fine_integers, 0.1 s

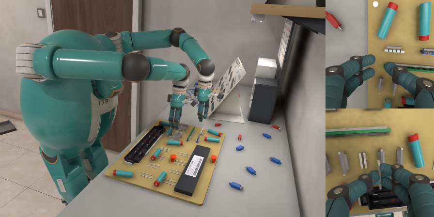R 408 114 61, 1 -7 -100, 0 -100 7, 0, tips 0 -8 145, 12 7 146, -12 7 146. L 500 214 81, 2 8 -100, 0 -100 -8, 14, tips 0 16 145, 12 -15 146, -12 -15 146. Base. Camera 680 -846 550, -31 87 -38, 93 35 6
40756,11370,6062,30716,-51,97,0,0,-766,14484,1152,689,14641,-1151,686,14611,49997,21407,8077,-30580,81,-360,1366,0,1609,14539,1151,-1467,14644,-1151,-1467,14644,0,0,0

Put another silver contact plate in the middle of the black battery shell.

38436,6341,6589,30701,-59,29,0,0,565,13794,1151,-376,14148,-1151,-392,14141,45880,19543,7184,-30602,72,-272,1345,0,1697,14547,1152,-1457,14673,-1152,-1458,14673,10,3,0
